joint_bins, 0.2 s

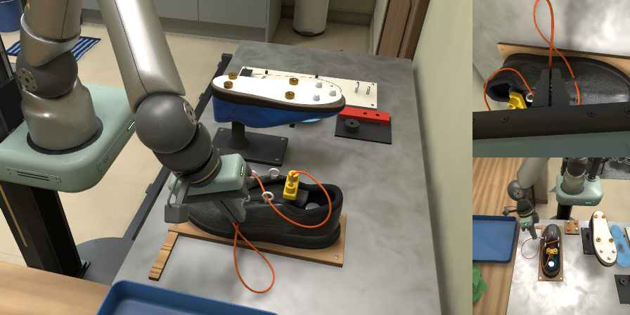R joints 13 24 -29 112 50 50 14, 490 -222 114, 37 24 -90, -93 1 -38, 1. Torso joints 466. Camera 603 -713 649, -17 75 -64, 97 24 1

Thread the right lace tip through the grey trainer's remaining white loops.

128 128 128 128 128 128 128 0 128
